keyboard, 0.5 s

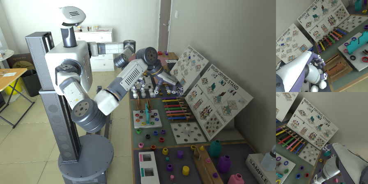R 136 423 697, 0 100 0, 100 0 7, 96, tips 15 -12 123, 24 105 124, 6 106 125, -10 40 66, -22 39 60. L -2 565 1007, 0 100 0, -100 0 -7, 21, tips 15 -29 124, 23 -65 125, 7 -65 125, -10 -40 66, -22 -39 59. Base. Camera 680, 0 51 86, 100 1 0

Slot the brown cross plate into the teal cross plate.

L> a1 f11 x1
